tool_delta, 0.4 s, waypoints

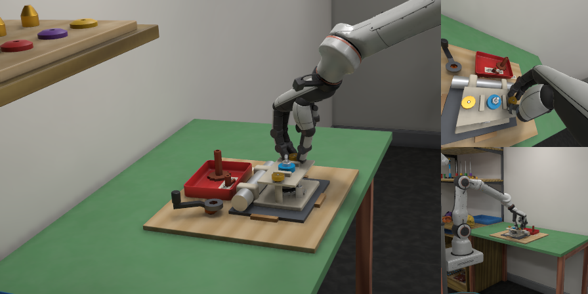R 139 557 1463, 0 100 0, -58 0 81, 17, tips 19 51 176, 36 87 178, 9 91 177, -14 61 79, -31 60 72. Base. Camera 659, -2 34 94, 100 6 0

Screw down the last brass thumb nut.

R500499502501500501519t501486500i500511500m500510500r500499502l500499502 B500500500
